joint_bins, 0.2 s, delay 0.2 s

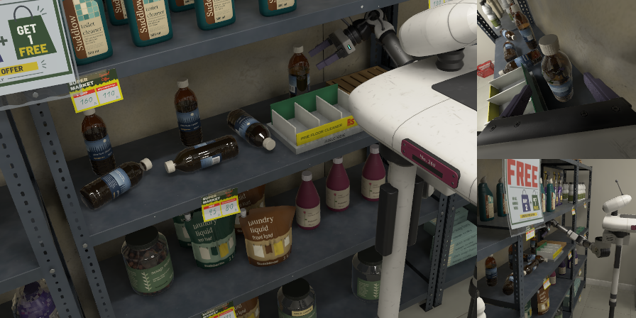R joints 53 86 -52 59 -59 90 -57, 866 -132 1153, 30 83 -47, 94 -34 0, 102. Torso joints 624. Base. Camera -581 787 1881, 78 -32 -54, -44 -89 -10

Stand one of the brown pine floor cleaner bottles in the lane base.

123 124 123 130 124 125 125 236 128 128 128 128
